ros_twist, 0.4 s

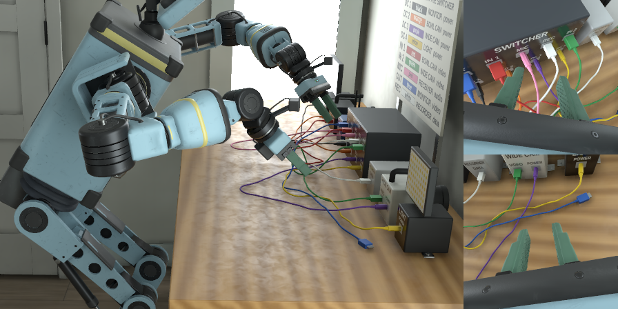R 482 -417 153, 69 13 -71, 18 -98 0, 32. L 646 16 150, 55 -45 -70, -62 -78 1, 47. Base. Camera 192 -1847 679, 9 94 -33, 100 -8 4

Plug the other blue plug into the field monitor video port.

right_twist: {linear: {x: 0.000, y: 0.000, z: 0.000}, angular: {x: 0.00, y: 0.00, z: 0.00}}
right_gripper: {position: 0.032}
left_twist: {linear: {x: 0.000, y: 0.000, z: 0.000}, angular: {x: 0.00, y: 0.00, z: 0.00}}
left_gripper: {position: 0.047}
cmd_vel: {linear: {x: 0.009, y: -0.097}, angular: {z: -0.568}}
